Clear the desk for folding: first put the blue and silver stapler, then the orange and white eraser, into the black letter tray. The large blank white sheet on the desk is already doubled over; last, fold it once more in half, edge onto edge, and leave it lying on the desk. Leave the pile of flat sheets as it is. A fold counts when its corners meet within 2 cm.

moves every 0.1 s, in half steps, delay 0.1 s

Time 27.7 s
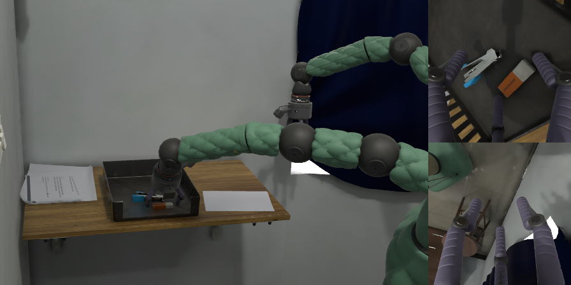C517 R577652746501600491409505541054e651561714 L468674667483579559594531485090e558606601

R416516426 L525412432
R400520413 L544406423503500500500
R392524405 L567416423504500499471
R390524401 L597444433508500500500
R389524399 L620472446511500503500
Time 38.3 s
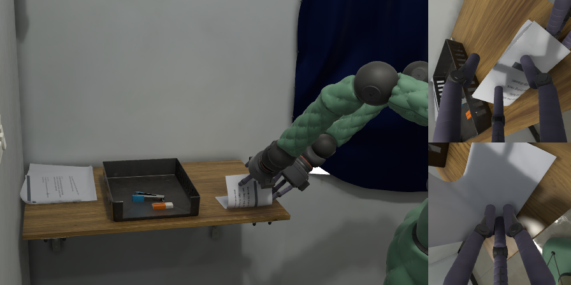C517 R547678681429567478507537593014e656579690 L533658677472558577591541503061e595564584

L490518533
hold
hold
hold
hold
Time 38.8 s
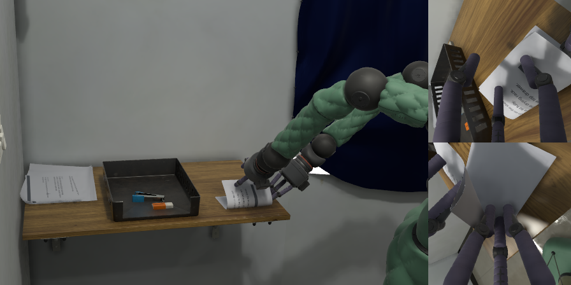C517 R547678681429567478507537592014e656579691 L531662683472557577591541503061e592568589

hold
hold
L500496500
hold
hold
L500498500
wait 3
R506496503
R514488508 L501498501
R528486519 L501506507500502500500
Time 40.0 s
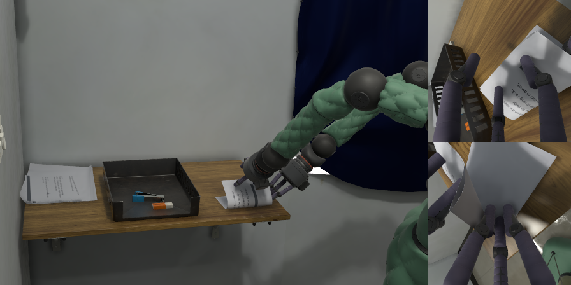C517 R547678681429567478507537592014e656579691 L530662683472557577591541503061e592568589

R540482531 L500516514500506500500
R539478546 L499522521500508500500
R530474558 L497528523500508500500
R513468566 L497528523500508500500
R502464566 L497528523500510500500
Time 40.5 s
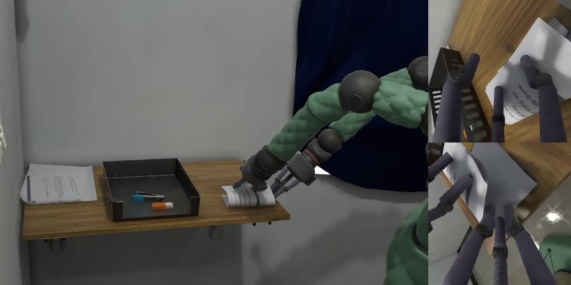C517 R553675688429567478507537593015e661575693 L530665686475558578591541500061e589571591

R491460555 L499528521500510500500
R486460537 L499526518500510500500
R489470520 L500518511
L501508504
hold
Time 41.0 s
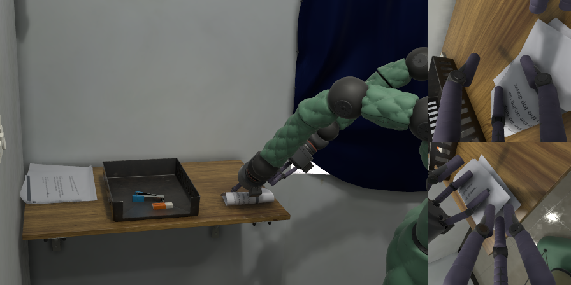C517 R552668698429567478507537593015e660570699 L529671691480558579591541494061e584575595

R501494501
hold
hold
hold
L503496506500506500500
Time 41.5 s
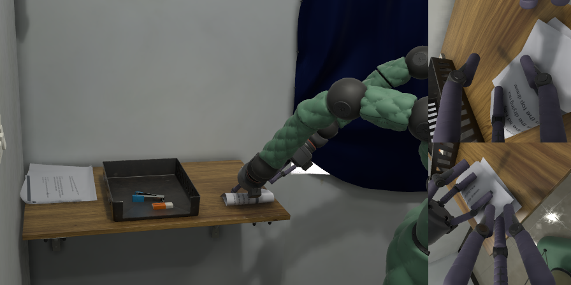C517 R552667699429567478507537593015e660569699 L529672691480558579591541493061e584576595

L504496513500512500500
L506496520501516501500
L507498521500518500500
L509498520500518500500
L507496515500516500500
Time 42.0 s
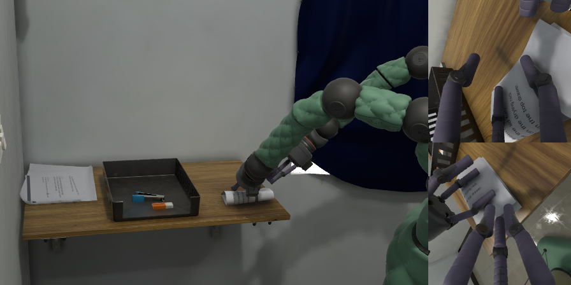C517 R552667699429567478507537593015e660569699 L530671694487557581590541486061e581576597

L506496511
L504496504500506500500
L504498501
hold
hold
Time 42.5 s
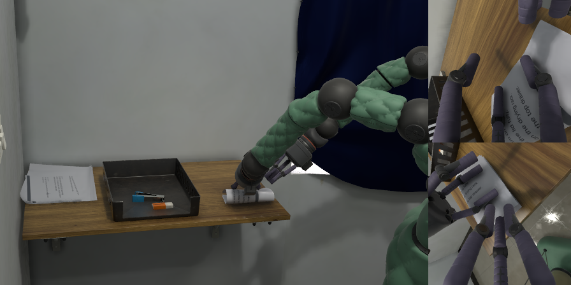C517 R552667699429567478507537593015e660569699 L530671696492558581589541480061e579577598

hold
R493502490500508500500 L501496501
R486508483500516500500 L501496504
R481518476500520500500
R484528476500520500500 L500496503
R489538483501514501500
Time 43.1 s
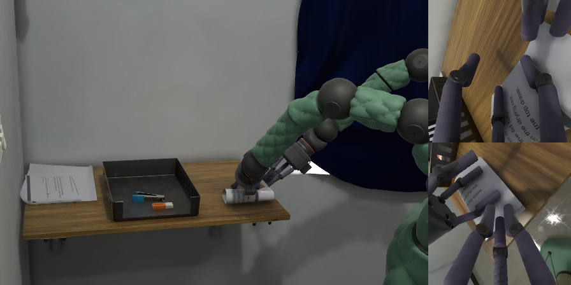C517 R549669696428567484514537592015e660571697 L530671696492558581589541480061e579577599

R496544490
R499542496
R501534499500502500500 L501494499
L503476497
L503456494499500501497
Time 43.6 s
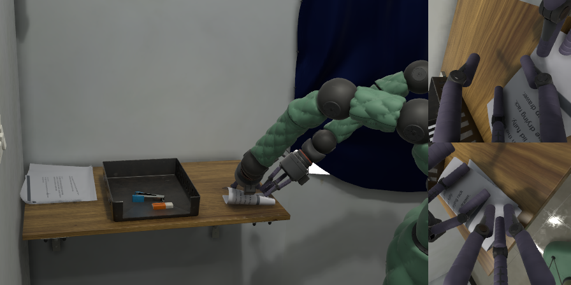C517 R548677695427567487518537591014e659579693 L530671696492558581589541480061e579577599

R504504499 L503454489489500500500
L503464483476498496500
L501480479466498495500
L501488476462496493497
L500492475460496495500
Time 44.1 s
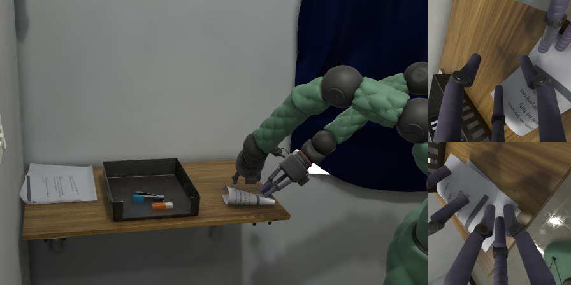C517 R548678695427567488518537591014e659580693 L530665694493567573590536476058e580569598

L501492473459496496500
L501494470456496496500
L501496467453496496500
L498498465450494496500
L498500465449494495500
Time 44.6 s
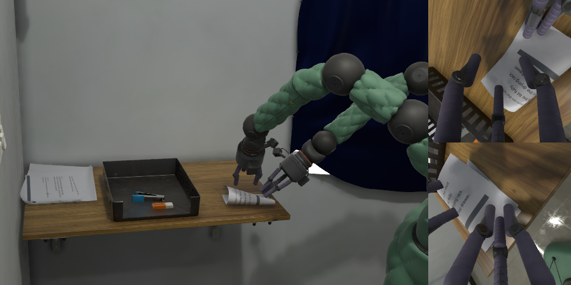C517 R548678695427567488518537591014e659580693 L531664688494586551592525469058e580562601

L497504466452494495500
L497512469460494498500
L498524473472496497500
L500538480
L501546487
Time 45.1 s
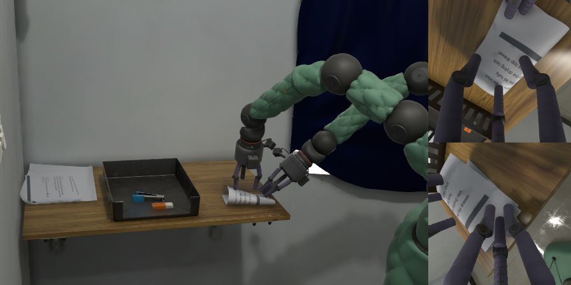C517 R548678695427567488518537591014e659580693 L530667683496596526593513467058e581563607

L503546491
L503538494499500501500
hold
hold
L501502499
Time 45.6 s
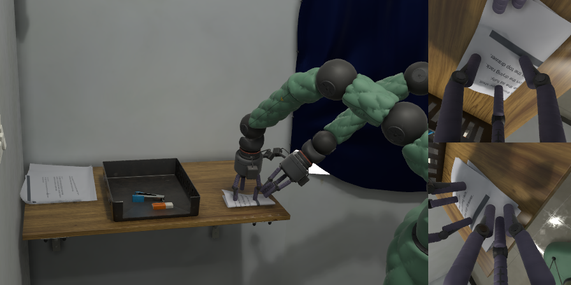C517 R548678695427567488518537591014e659580693 L530675681496597524593512466058e579567609

hold
hold
hold
L501488499
L501480496500500500490
L501478484500500500490
